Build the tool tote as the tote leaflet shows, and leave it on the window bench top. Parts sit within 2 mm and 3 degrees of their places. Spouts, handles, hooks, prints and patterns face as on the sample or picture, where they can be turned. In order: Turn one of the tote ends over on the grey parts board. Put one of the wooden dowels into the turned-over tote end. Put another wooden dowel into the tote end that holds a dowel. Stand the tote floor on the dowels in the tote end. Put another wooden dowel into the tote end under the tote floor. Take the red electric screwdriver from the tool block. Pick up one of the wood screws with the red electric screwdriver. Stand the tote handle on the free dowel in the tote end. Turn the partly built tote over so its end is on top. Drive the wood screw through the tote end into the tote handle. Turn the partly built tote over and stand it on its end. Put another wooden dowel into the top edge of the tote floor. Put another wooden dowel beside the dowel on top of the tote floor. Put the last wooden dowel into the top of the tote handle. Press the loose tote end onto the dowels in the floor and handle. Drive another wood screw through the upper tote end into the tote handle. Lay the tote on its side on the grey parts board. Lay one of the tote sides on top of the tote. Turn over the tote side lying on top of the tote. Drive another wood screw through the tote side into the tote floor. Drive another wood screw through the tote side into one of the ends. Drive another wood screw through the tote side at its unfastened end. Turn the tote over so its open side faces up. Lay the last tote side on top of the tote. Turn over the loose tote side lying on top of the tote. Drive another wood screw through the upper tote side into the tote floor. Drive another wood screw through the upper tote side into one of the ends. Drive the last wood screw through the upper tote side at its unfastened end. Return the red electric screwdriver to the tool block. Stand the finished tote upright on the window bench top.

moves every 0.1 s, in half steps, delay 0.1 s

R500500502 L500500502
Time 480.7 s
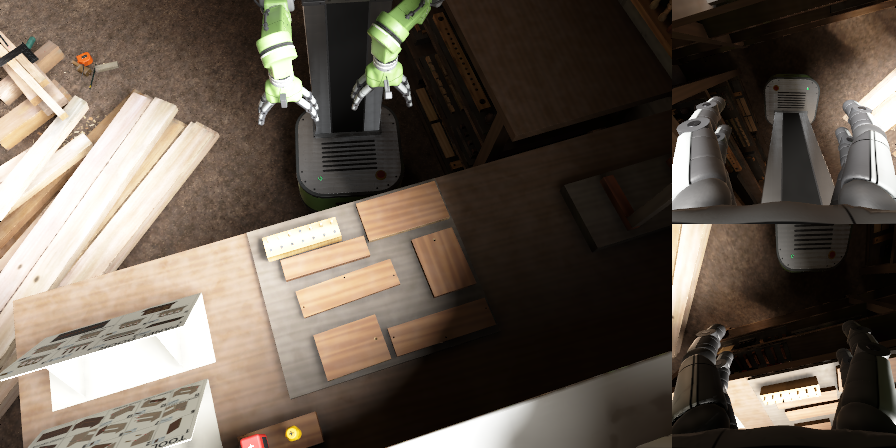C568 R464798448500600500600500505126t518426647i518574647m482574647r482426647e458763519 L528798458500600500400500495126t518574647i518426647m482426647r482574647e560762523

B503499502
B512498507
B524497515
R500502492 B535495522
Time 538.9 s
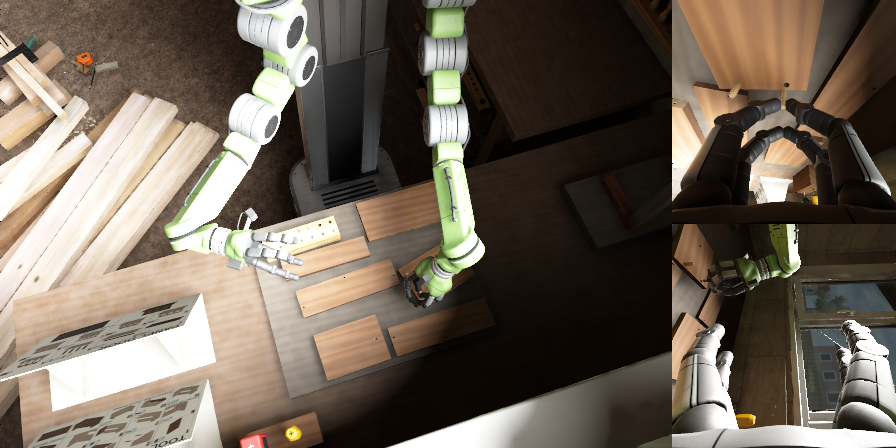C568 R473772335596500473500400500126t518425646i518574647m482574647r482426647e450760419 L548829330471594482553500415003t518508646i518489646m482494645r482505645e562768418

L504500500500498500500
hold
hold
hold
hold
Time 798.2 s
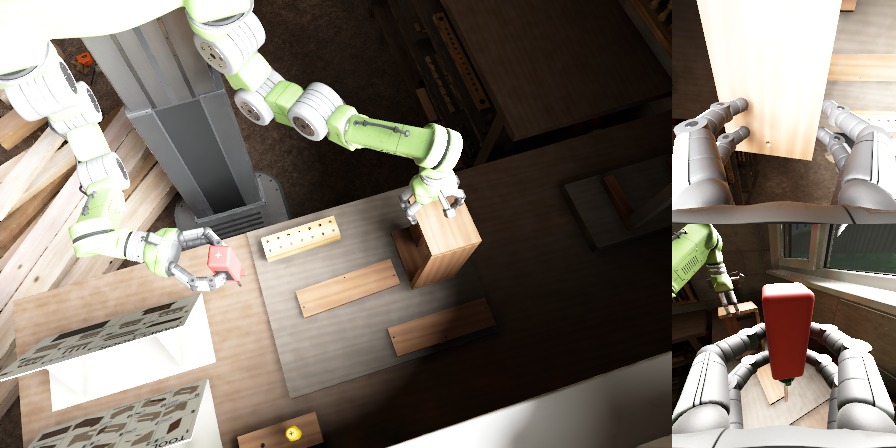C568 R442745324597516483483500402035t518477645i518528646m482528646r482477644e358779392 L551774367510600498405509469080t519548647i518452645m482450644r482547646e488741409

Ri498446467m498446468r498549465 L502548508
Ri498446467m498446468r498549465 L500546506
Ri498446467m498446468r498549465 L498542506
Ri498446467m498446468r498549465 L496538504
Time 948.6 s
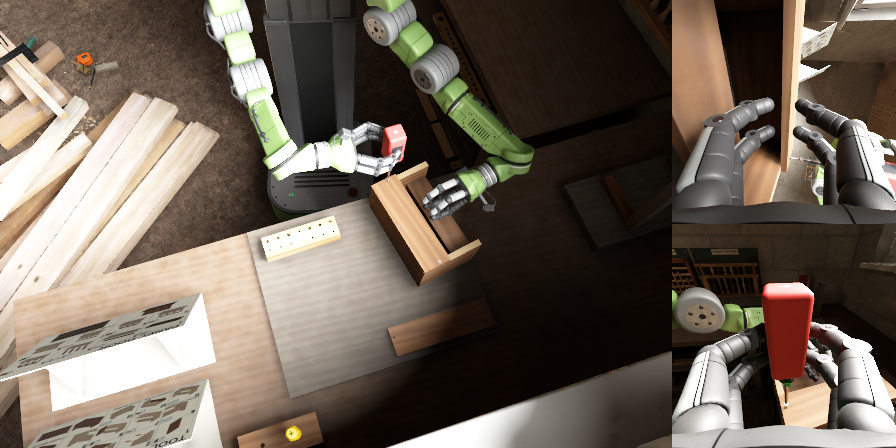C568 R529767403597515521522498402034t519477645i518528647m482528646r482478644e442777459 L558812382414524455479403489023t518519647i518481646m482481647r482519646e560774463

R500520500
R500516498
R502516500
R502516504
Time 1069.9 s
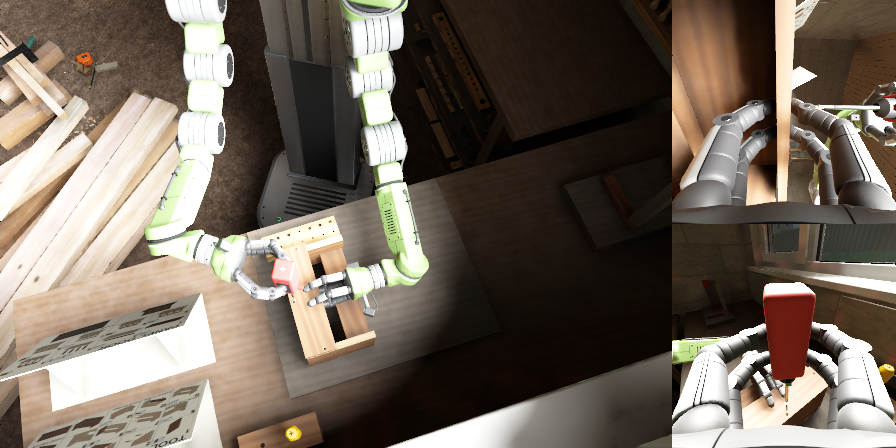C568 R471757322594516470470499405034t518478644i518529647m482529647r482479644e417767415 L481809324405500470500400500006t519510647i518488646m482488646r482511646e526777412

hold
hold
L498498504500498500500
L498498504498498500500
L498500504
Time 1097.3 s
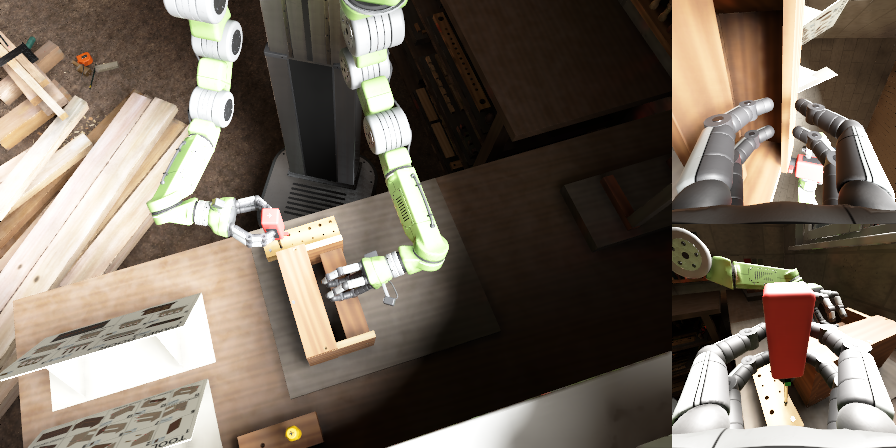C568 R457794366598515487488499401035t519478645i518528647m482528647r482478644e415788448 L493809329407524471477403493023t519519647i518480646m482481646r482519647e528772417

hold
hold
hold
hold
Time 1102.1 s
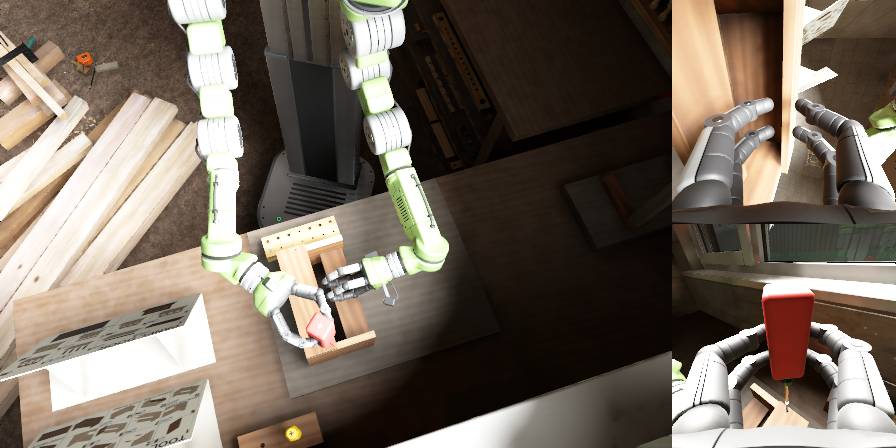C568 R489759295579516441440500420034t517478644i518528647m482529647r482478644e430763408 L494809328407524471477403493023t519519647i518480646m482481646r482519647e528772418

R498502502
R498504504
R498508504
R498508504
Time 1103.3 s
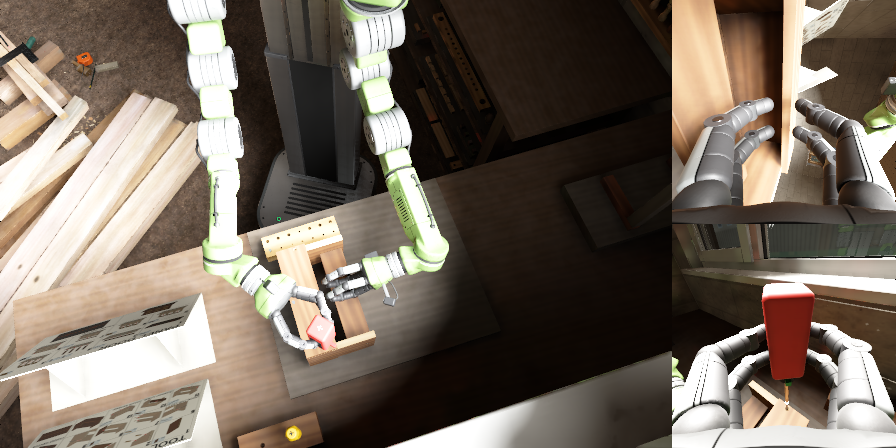C568 R489762294579516441440500420034t517478644i518528647m482529647r482478644e430763408 L494809328407524471477403493023t519519647i518480646m482481646r482519647e528772418

hold
hold
hold
R498498504
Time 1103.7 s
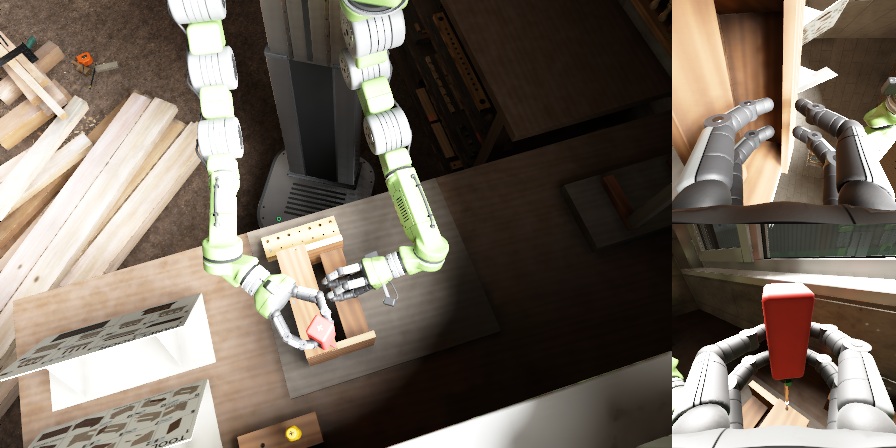C568 R489762294579516441440500420034t517478644i518528647m482529647r482478644e430763408 L494809328407524471477403493023t519519647i518480646m482481646r482519647e528772418

R498500504
R498502504
R498504504
R498506504t501537479r500549466
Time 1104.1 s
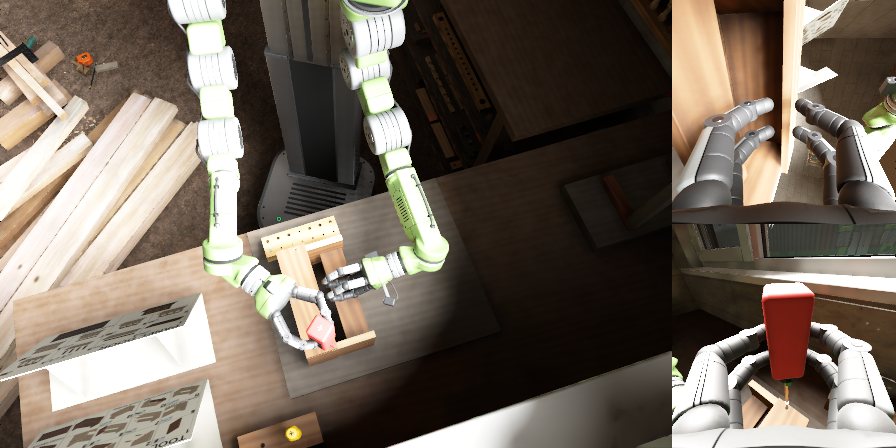C568 R489763294579516441440500420034t517478644i518528647m482529647r482478644e430764408 L494809328407524471477403493023t519519647i518480646m482481646r482519647e528772418

R498504504
hold
R498500504
hold
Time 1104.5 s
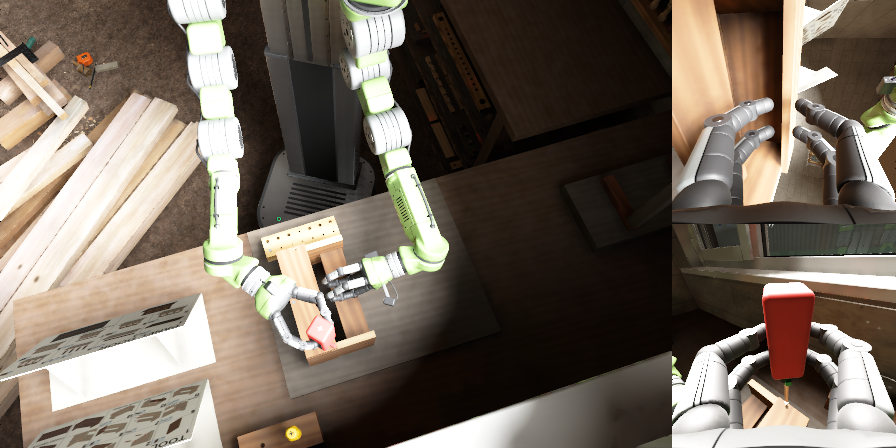C568 R489764294579516441440500420034t518478644i518528647m482529647r482478644e430764408 L494809328407524471477403493023t519519647i518480646m482481646r482519647e528772418

R500500504
hold
hold
hold
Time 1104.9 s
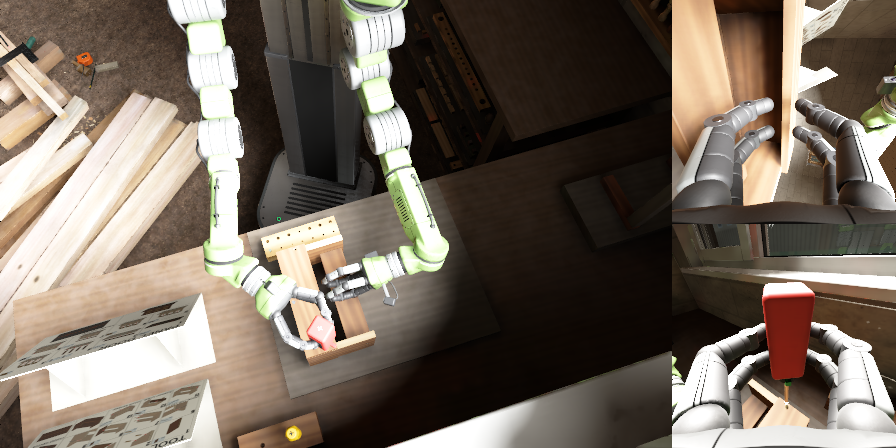C568 R489764295579516440440500420034t518478644i518528647m482529647r482478644e430764408 L494809328407524471477403493023t519519647i518480646m482481646r482519647e528772418

R498506504
R498510504
R498514504
R498516504
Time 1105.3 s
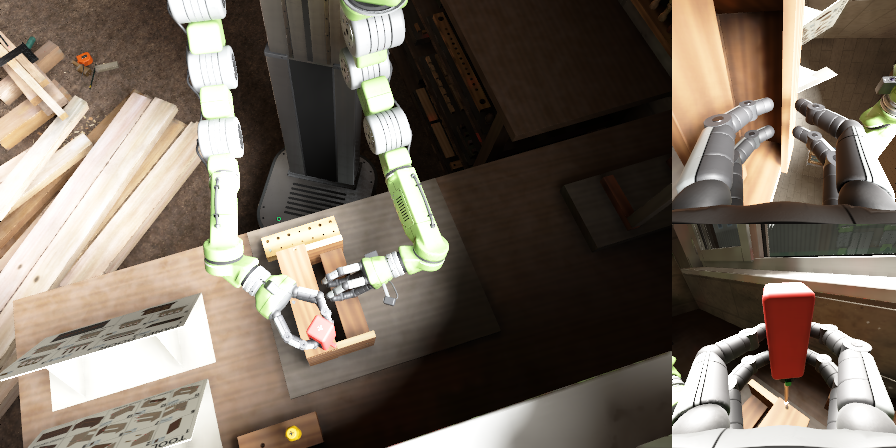C568 R489764295579515440440500420034t518478644i518528647m482529647r482478644e430764408 L494809329407524471477403493023t519519647i518480646m482481646r482519647e528772418

R498518502
R500520502502500502500
R500522502
hold
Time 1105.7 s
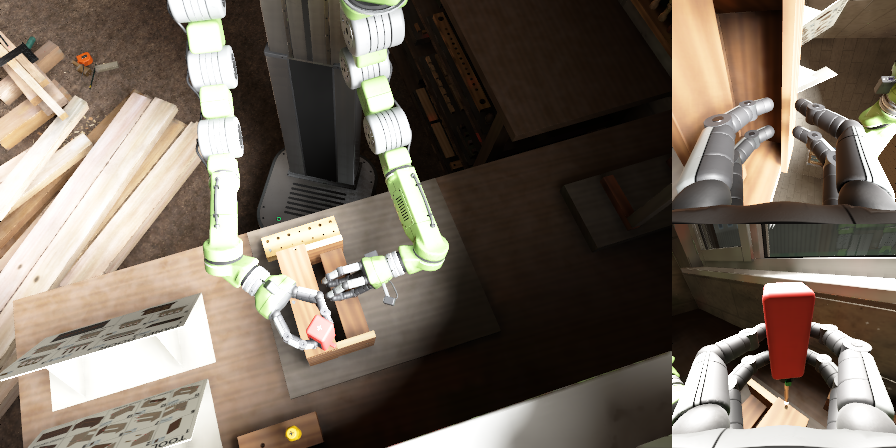C568 R489764295579515440440499420034t518478644i518528647m482529647r482478644e430764408 L493809329407524471477403493023t519519647i518480646m482481646r482519647e528772417

hold
R500522502
hold
hold
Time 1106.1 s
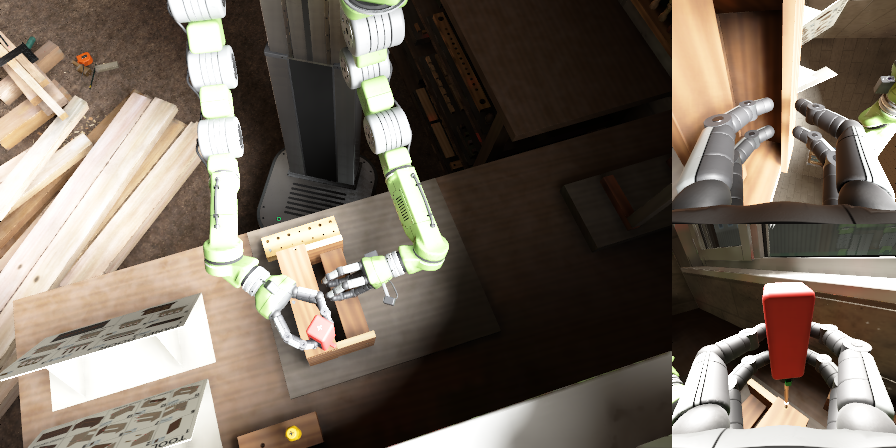C568 R489765295579515440440499420034t518478644i518528647m482529647r482478644e430764408 L493809329407524471477403493023t519519647i518480646m482481646r482519647e528772417

hold
hold
hold
R498524504
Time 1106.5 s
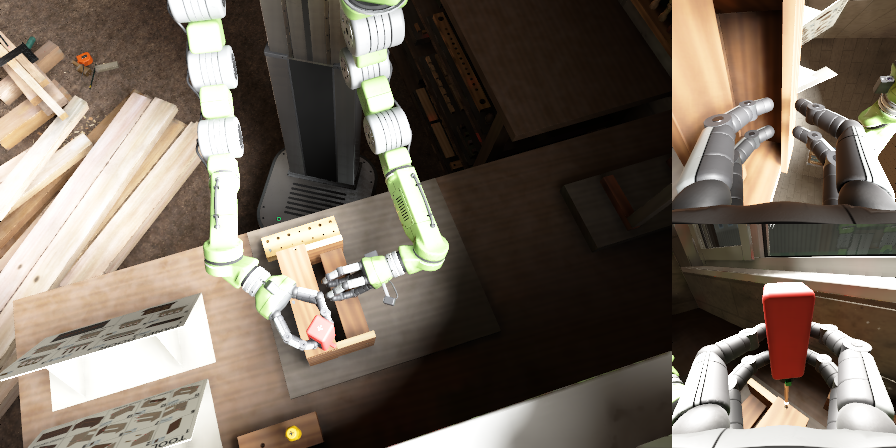C568 R489765295579515440440499420034t518478644i518528647m482529647r482478644e430764408 L494809329407524471477403493023t519519647i518480646m482481646r482519647e528772417

R498528506
R498538506
R498544504t500536480i500445464m500445465r500547470
R500546502
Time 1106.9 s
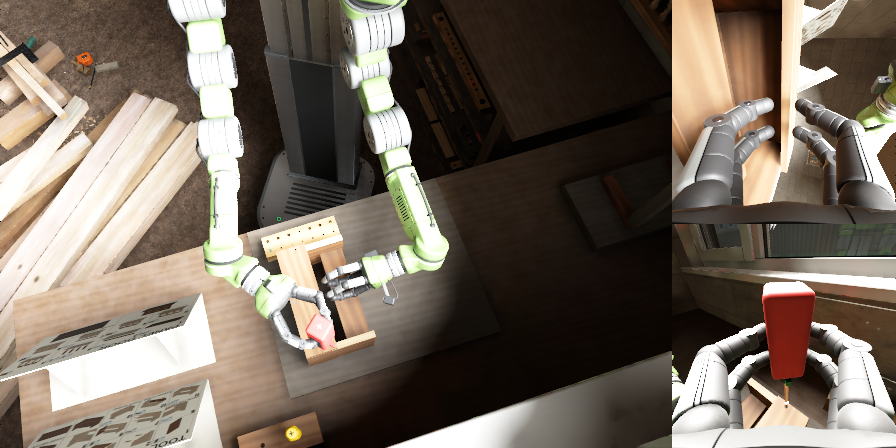C568 R488765295579514440440498420034t519478644i518529647m482529647r482478644e430765408 L493808329407524471477403493023t519519647i518480646m482481646r482519647e528772417

hold
hold
hold
hold
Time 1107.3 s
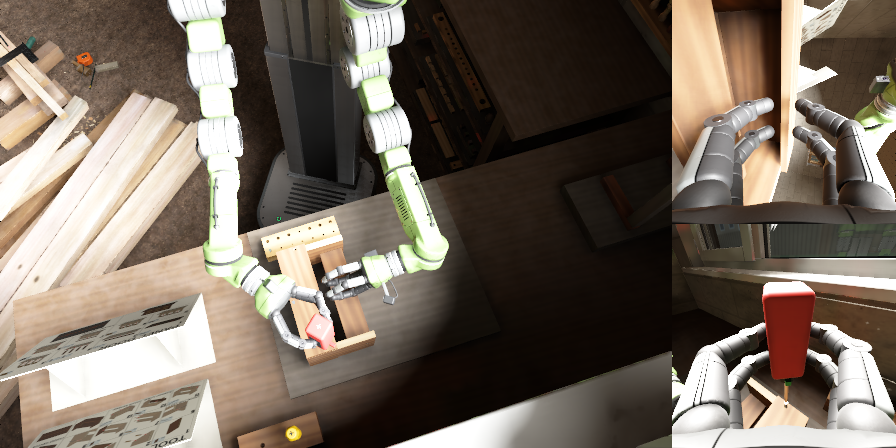C568 R488766295579513440440498420034t519478644i518528647m482529647r482478644e429765408 L493808329407524471477403493023t519519647i518480646m482481646r482519647e528772417

hold
hold
hold
hold
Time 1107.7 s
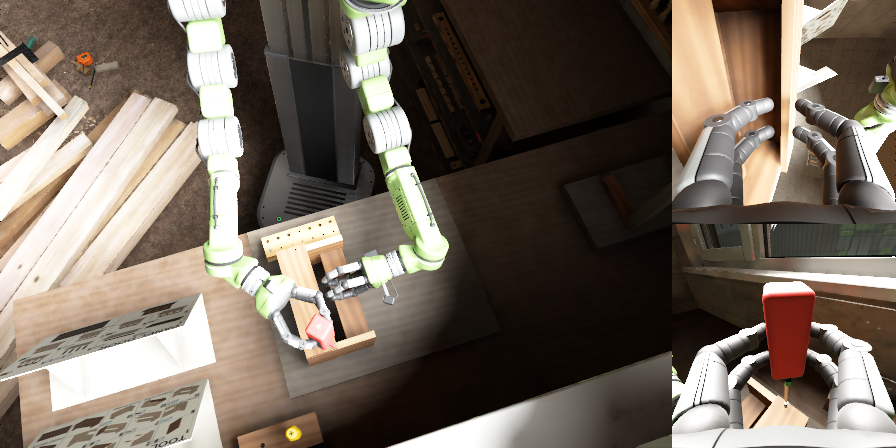C568 R488766295579513440440498420034t519478644i518528647m482529647r482478644e429765408 L493808329407524471477403493023t519519647i518480646m482481646r482519647e528772417

hold
R500542502
R500544502
R500546502
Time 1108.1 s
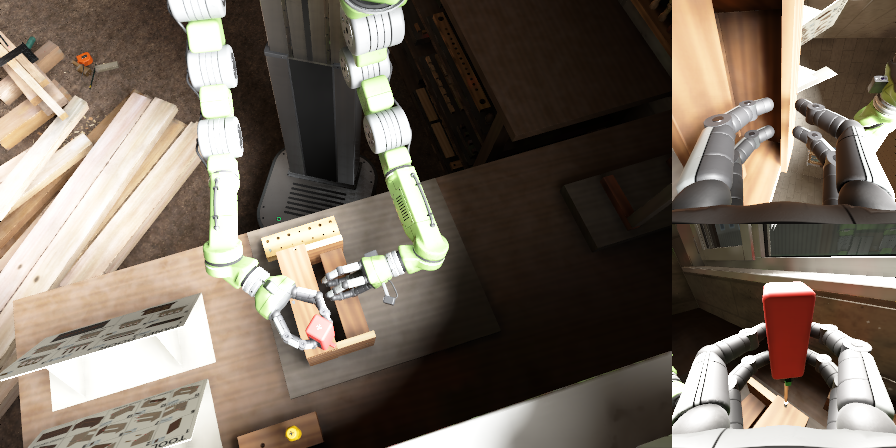C568 R488767295579513441440498420034t519478644i518528647m482529647r482478644e429765408 L493808329407524471477403493023t519519647i518480646m482481646r482519647e528772417

R500548502
R500550502
R502550502
R502552502
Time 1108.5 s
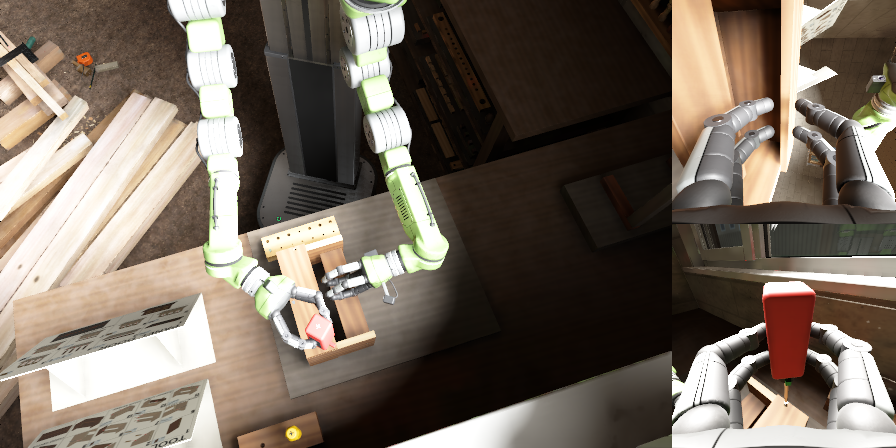C568 R488767296579513441440498420034t519478644i518528647m482529647r482478644e429766408 L493808329407524471477403493023t519519647i518480646m482481646r482519647e528772417

hold
R502552500
R502552500
R502554500
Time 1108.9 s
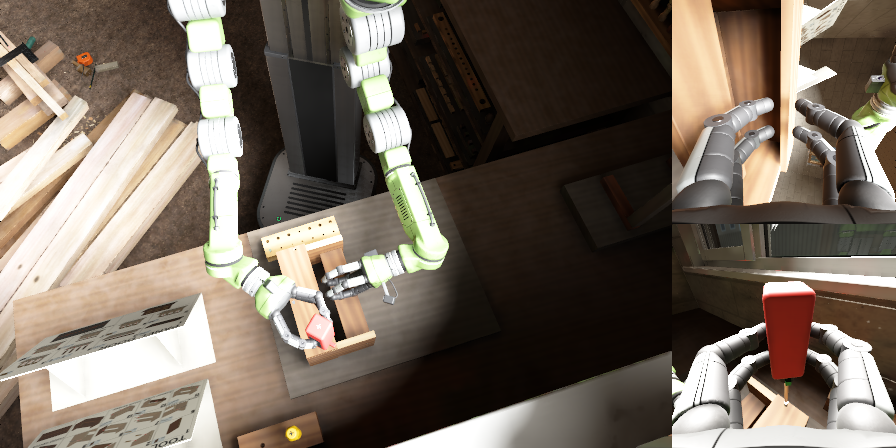C568 R488767296579513441440497420034t519478644i518528647m482529647r482478644e429766408 L493808329407524471477403494023t519519647i518480646m482481646r482519647e528772417

hold
R500554500
hold
R502554500
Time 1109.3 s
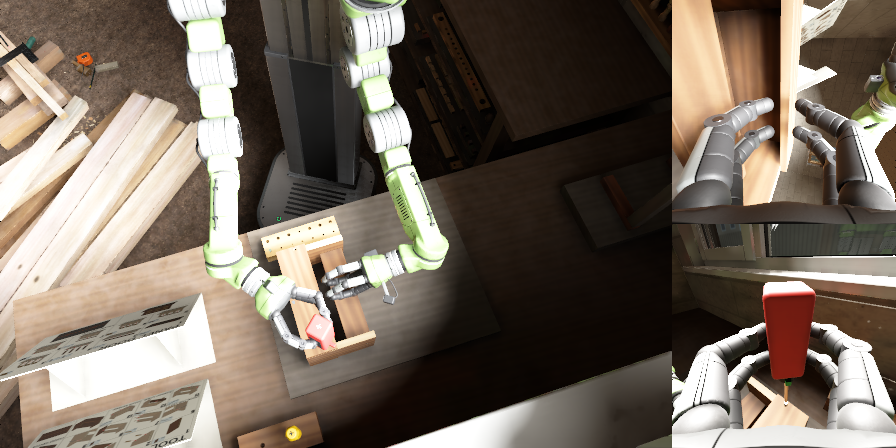C568 R488768296579513441440497420034t519478644i518528647m482529647r482478644e429766408 L493808329407524471477403494023t519519647i518480646m482481646r482519647e528772417

R502554500
hold
R500554502
R500556502
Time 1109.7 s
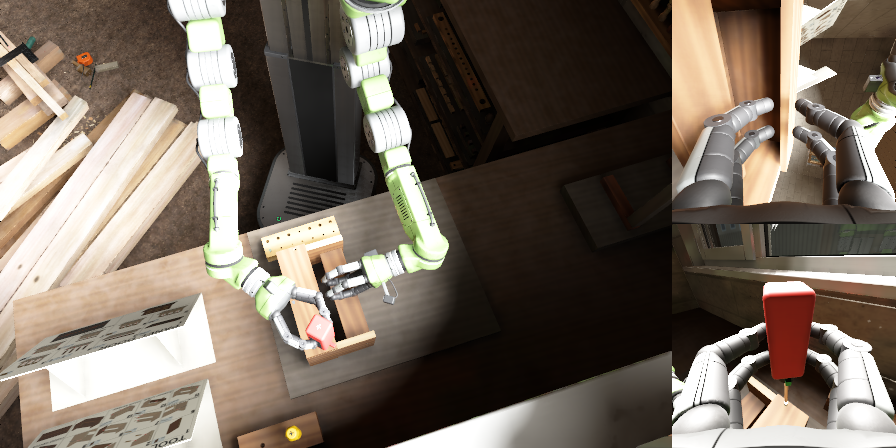C568 R488768296580513441441497420034t519478644i518528647m482529647r482478644e429766408 L493808329407524471477403494023t519519647i518480646m482481646r482519647e528772417

hold
R502554500
R502554500
R502554500
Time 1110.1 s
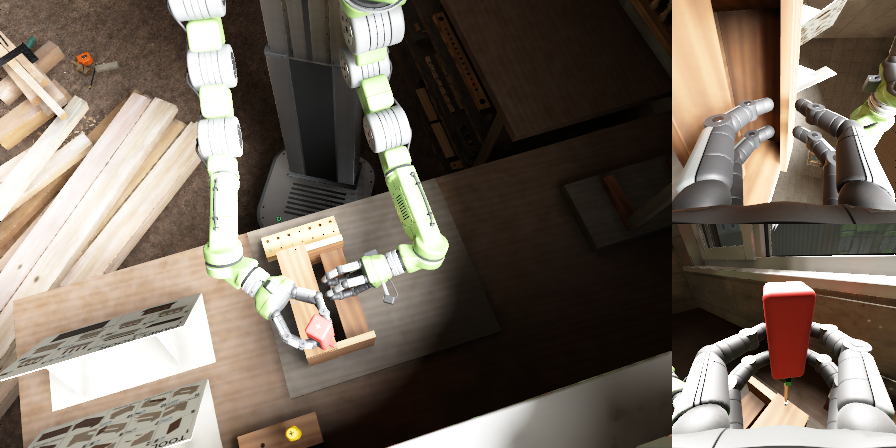C568 R488768296580513441441497420034t519478644i518528647m482529647r482478644e429766408 L493808329407524471477403494023t519519647i518480646m482481646r482519647e528772417

R502556500
hold
hold
hold
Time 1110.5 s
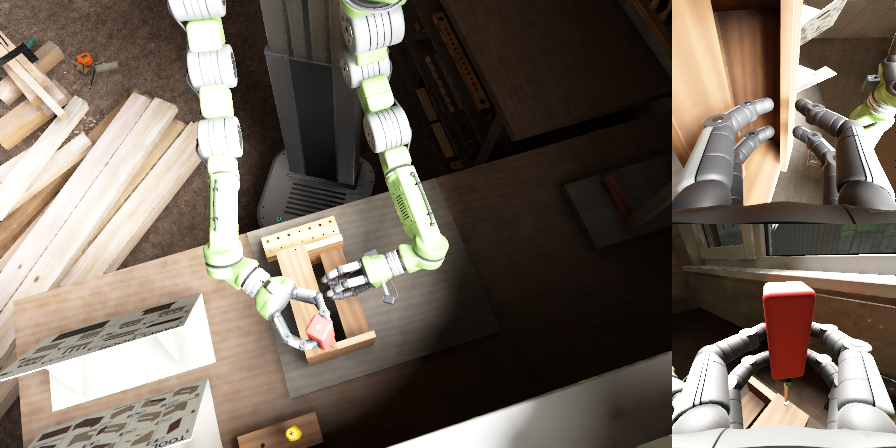C568 R488769296580513441441497420034t519478644i518528647m482529647r482478644e429766408 L493808329407524471477403494023t519519647i518480646m482481646r482519647e528772417

hold
R502554500
hold
R500554502
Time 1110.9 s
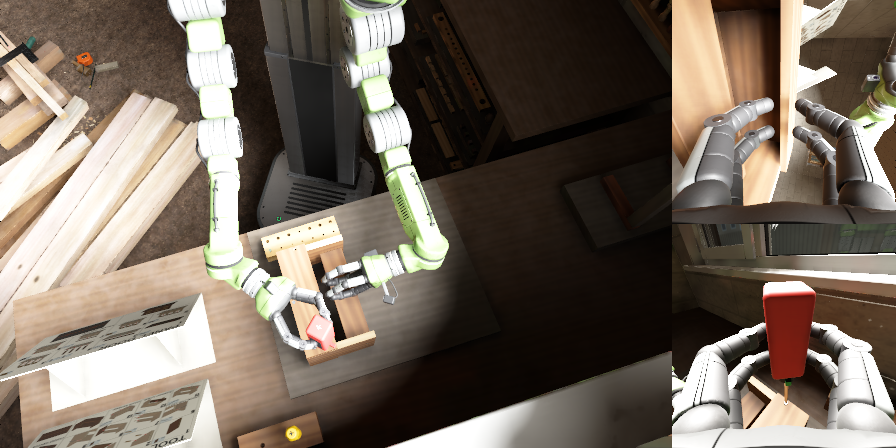C568 R488769296580513441441497419034t519478644i518529647m482529647r482478644e429766408 L493808329407524471477403494023t519519647i518480646m482481646r482519647e528772417

R500554502
hold
R502554500
R502554500
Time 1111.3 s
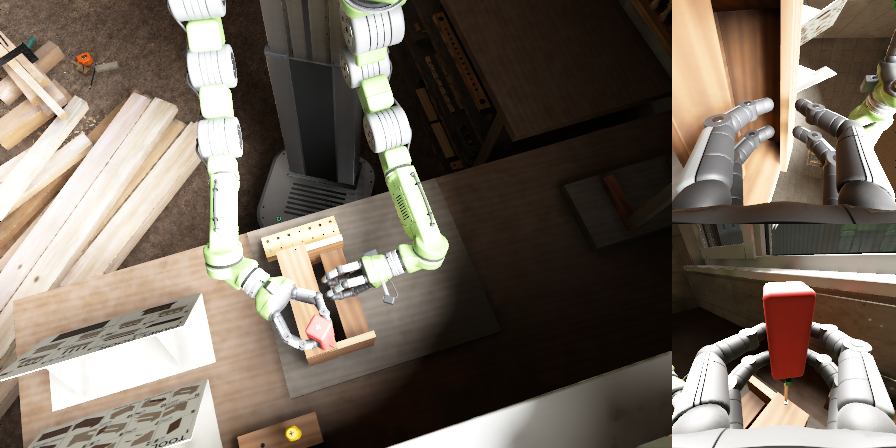C568 R488769296580513441441497419034t519478644i518529647m482529647r482478644e429766408 L493808329407524471477403494023t519519647i518480646m482481646r482519647e528772417

R502554500
hold
R502554500
hold
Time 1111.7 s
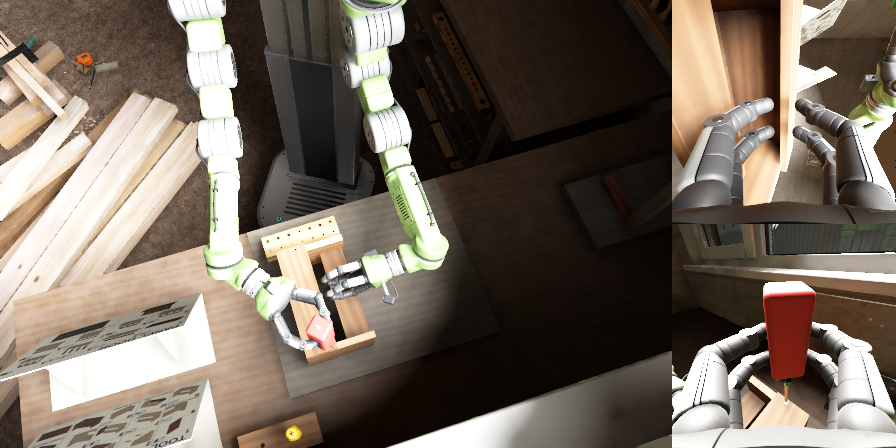C568 R488770296580513441441497419034t519478644i518529647m482529647r482478644e429766408 L493808329407524471477403494023t519519647i518480646m482481646r482519647e528772417

R500554502
R500554502
hold
R502554500
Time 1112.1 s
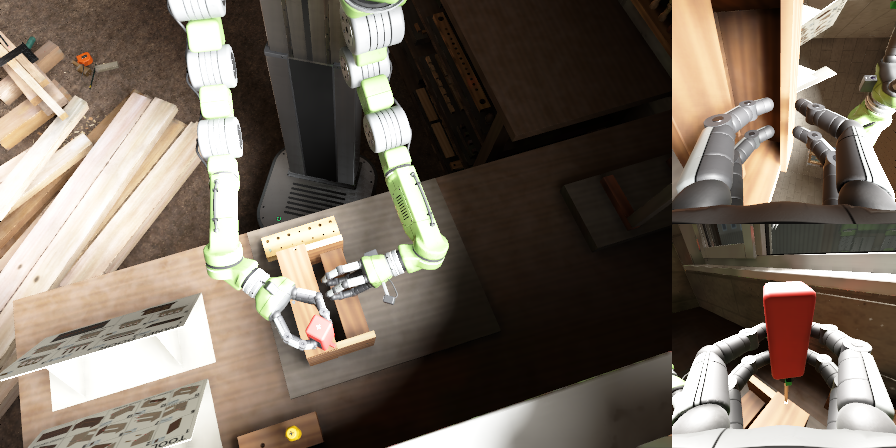C568 R488770296580513441441497419034t519478644i518529647m482529647r482478644e429766408 L493808329407524471477403494023t519519647i518480646m482481646r482519647e528772417

R502554500
R502556500
hold
hold
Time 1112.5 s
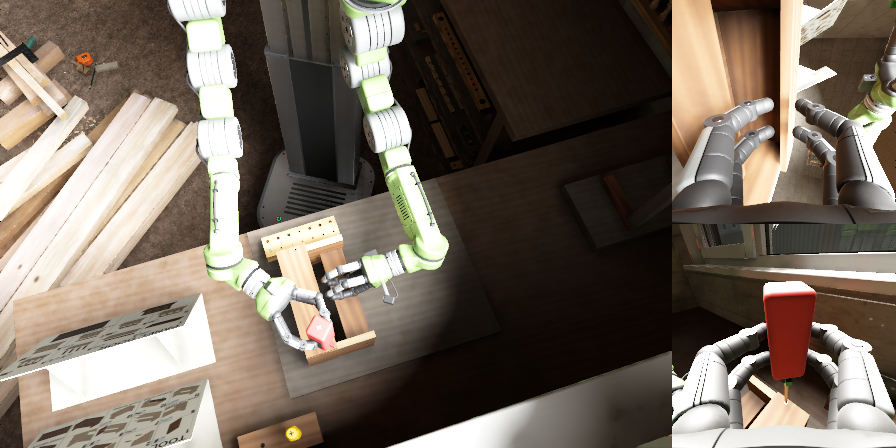C568 R488770296580512441441497419034t519478644i518529647m482529647r482478643e429766408 L493808329407524471477403494023t519519647i518480646m482481646r482519647e528772417

hold
hold
R500556500
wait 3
R502558500
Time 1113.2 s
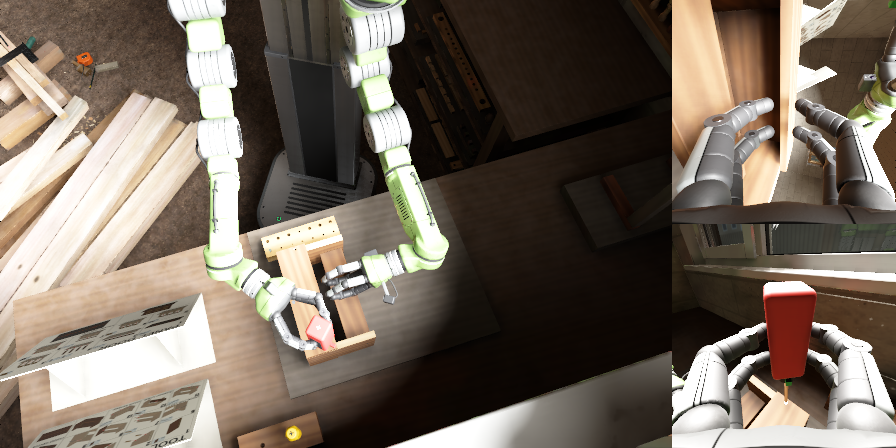C568 R488770296580512441441497419034t519478644i518529647m482529647r482478644e429766408 L493808329407524471477403494023t519519647i518480646m482481646r482519647e528772417

hold
hold
hold
hold
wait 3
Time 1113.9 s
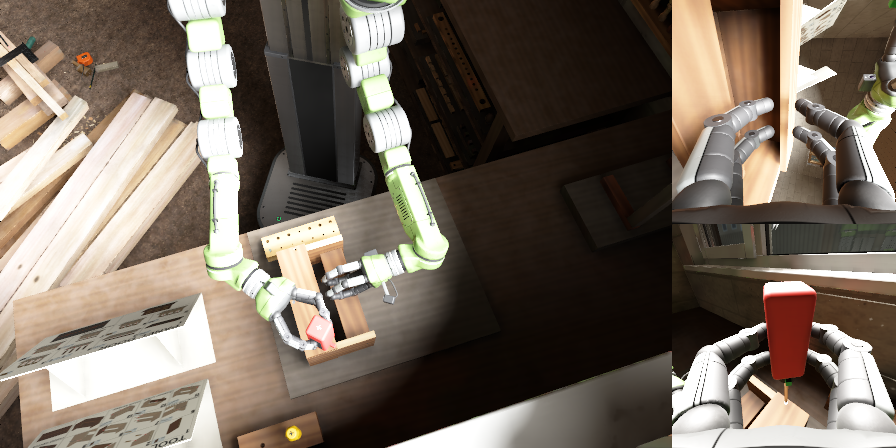C568 R488770296580512441441497419034t519478644i518529647m482529647r482478644e429766408 L493808329407524471477403494023t519519647i518480646m482481646r482519647e528772417

hold
hold
hold
hold
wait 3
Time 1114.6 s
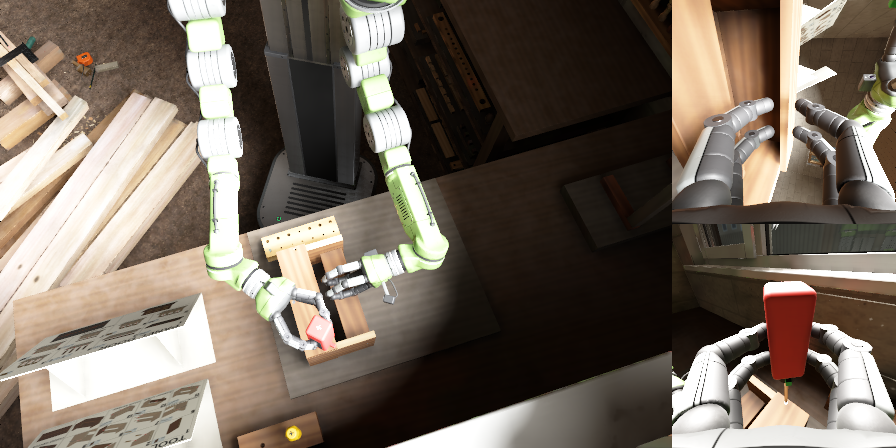C568 R488770296580512441441497419034t519478644i518529647m482529647r482478644e429766408 L493808329407524471477403494023t519519647i518480646m482481646r482519647e528772417

hold
R502548500
R502536500
R502516500
R502492500
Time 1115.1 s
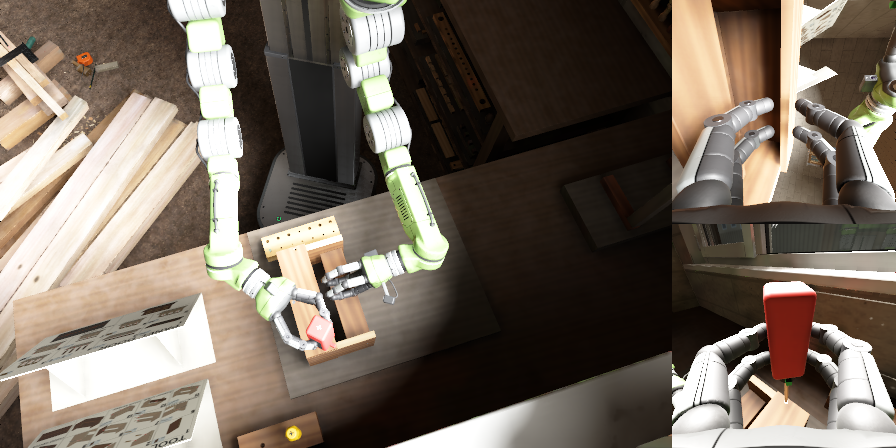C568 R488770296580514441441498419034t519478644i518529647m482529647r482478644e429766408 L493808329407524471477403493023t519519647i518480646m482481646r482519647e528772417

R496468512
R487442530
R475426558
R463424579500498498500
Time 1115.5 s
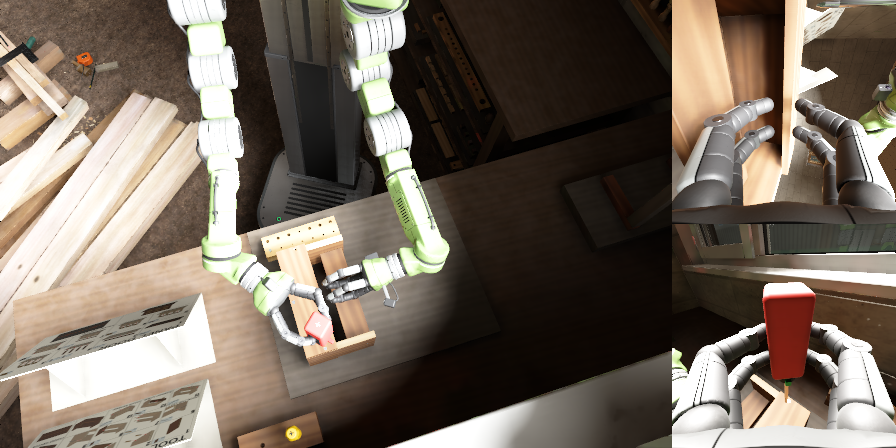C568 R487763298579516441440500420034t518478644i518529647m482529647r482478644e429767411 L494809328407524471477403493023t519519647i518480646m482481646r482519647e528773417

R454426591500492498500
R452428591498484500500
R450434589498472500500
R448440589500460500500
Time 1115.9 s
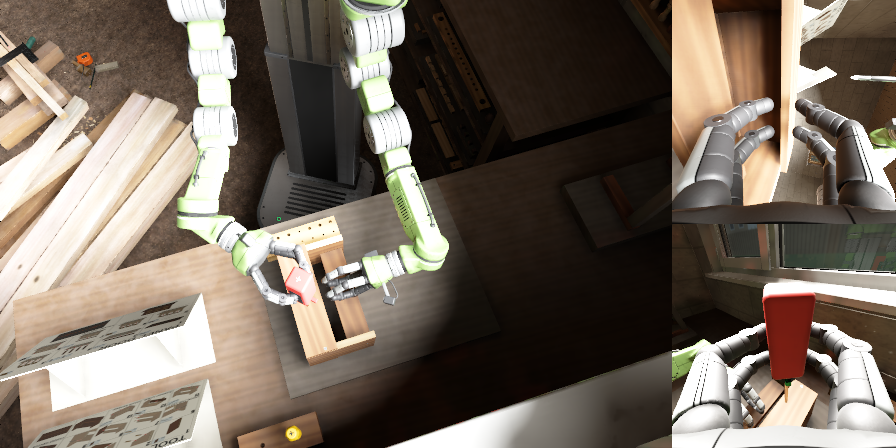C568 R478749317583516446446499416034t518478644i518529647m482529647r482478644e424770420 L494808329407524471477403493023t519519647i518480646m482481646r482519647e528772418

R446454591500452500500
R444476593500450500500
R442508591498456498500
R444540585498466498500
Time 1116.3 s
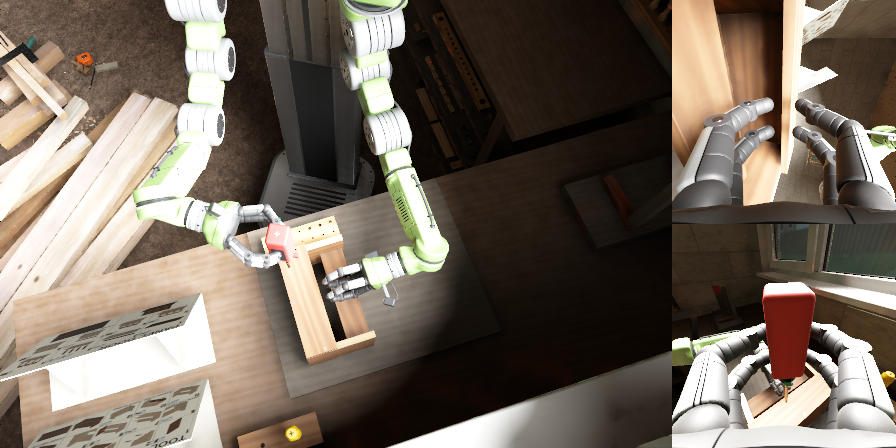C568 R468742336595517475475500403034t518478644i518529647m482529647r482478644e417767420 L494809328407524471477403493023t519519647i518480646m482481646r482519647e528772417

R451570575500480500500
R459586565500490500500
R465592555
R467590547
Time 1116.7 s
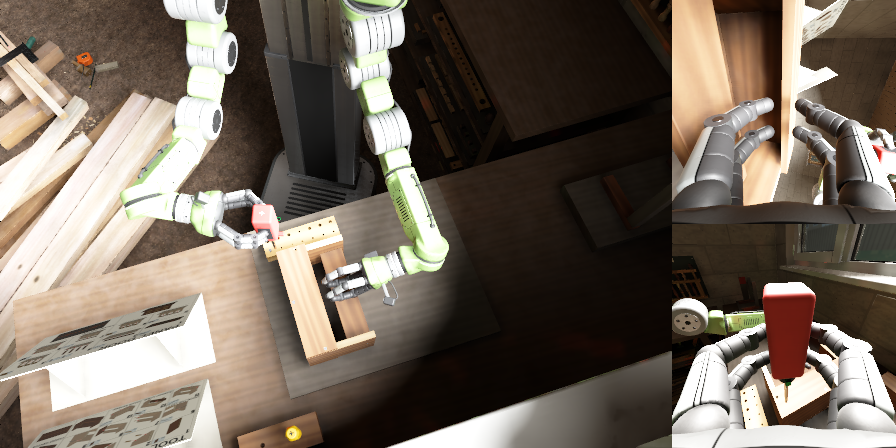C568 R459755350598516486486500401034t518478644i518529647m482529647r482478644e413773429 L493809328407524471477403493023t519519647i518480646m482481646r482519647e528772418

R473580540
R477570532
R484556524
R488546520
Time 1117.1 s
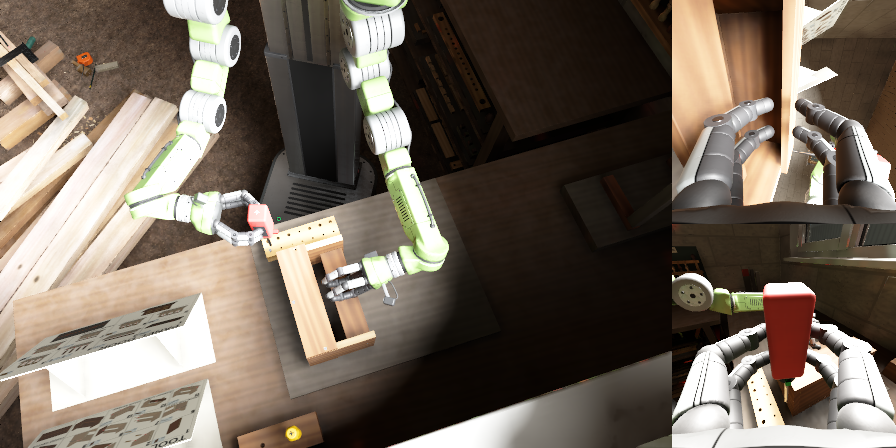C568 R453772358598516487486500401034t518478644i518529647m482529647r482478644e412780439 L493809328407524471477403493023t519519647i518480646m482481646r482519647e528772417

R490538518
R488536518
R490534518
R492528516
